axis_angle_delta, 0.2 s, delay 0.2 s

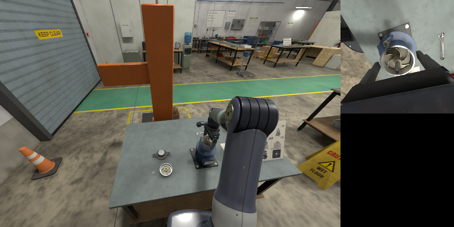R 540 -60 965, -1 0 -100, 98 22 -1, 104. Base. Camera 28 160 1580, 79 6 -61, 8 -100 0

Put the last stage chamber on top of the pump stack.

position: -2.1 4.7 2.1; rotation: -0.09 -1.00 0.01 0.2
base: 0.0 0.0 0.0
